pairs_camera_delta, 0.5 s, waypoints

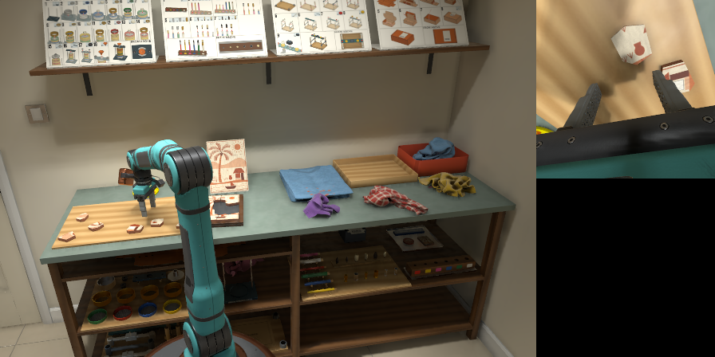R -492 126 1763, 4 91 42, -19 42 -89, 71. Base. Camera 905, -3 -91 -42

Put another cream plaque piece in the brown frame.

position x=-171 y=+33 z=-58 rotation rx=-1.7 ry=-33.0 rz=-14.6 | base forward=+0 left=+0 turn_left=+0.0
